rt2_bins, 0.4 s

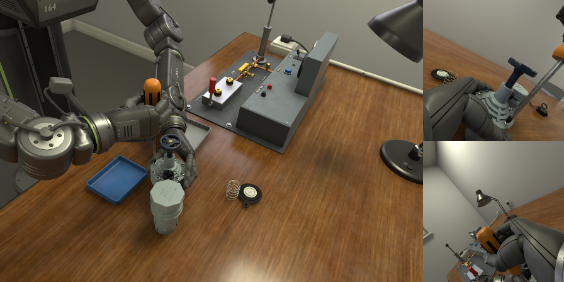R 559 -209 243, -33 94 -13, 94 33 5, 11, tips 14 28 103, 20 52 105, 5 51 104, -8 35 50, -17 33 46. L 601 -223 70, 8 -95 -31, -100 -8 -1, 72, tips 11 2 104, 18 -88 105, 3 -78 106, -10 -77 103, -23 -77 90. Camera 840 -581 566, -29 69 -67, 87 49 12

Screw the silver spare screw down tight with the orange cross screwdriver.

0 132 129 129 131 127 59 255 128 128 128 128 128 128 128 129 128 128 129 126 128 128 127 128 128 128 128 128 128 72 129 127 129 128 128 128 128 128 128 128 128 128 128 128 128
